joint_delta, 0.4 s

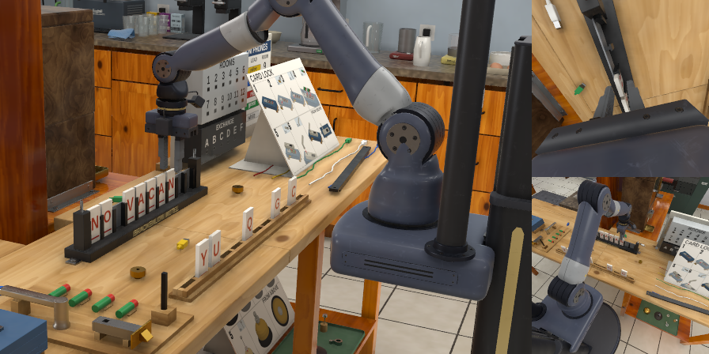R joints 2 50 67 0 63 -93, 606 -22 905, 0 0 -100, -100 0 0, 26. Torso joints 498. Base. Camera -239 1512 1389, 36 -89 -28, -92 -38 5

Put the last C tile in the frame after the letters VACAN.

R539399632500469461500 B500500500
